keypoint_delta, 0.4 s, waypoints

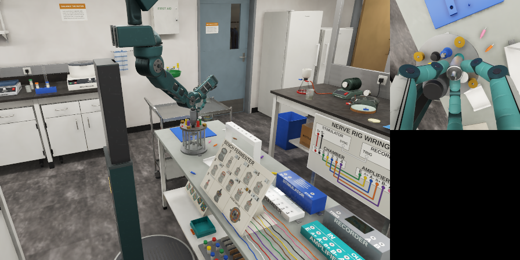R 8 583 1785, -12 96 24, 87 22 -43, 20, tips 0 -19 151, 16 9 152, -15 9 152. Base. Camera 875, -1 38 92, 100 2 0

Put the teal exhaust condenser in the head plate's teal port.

R500499500494499503506502497t500498500i504502500m495502500 B500500500
